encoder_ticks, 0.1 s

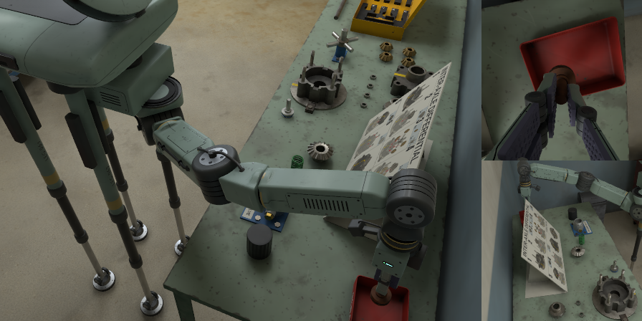R joints 43 109 -81 42 -86 104 -169, 862 -238 121, 10 -4 -99, -18 -98 2, 12. Torso joints 550. Camera 747 -686 865, -26 63 -73, 92 39 0
2532,3287,1123,2521,1073,3233,130,12,550

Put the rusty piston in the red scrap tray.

2539,3276,1121,2536,1071,3223,137,0,550
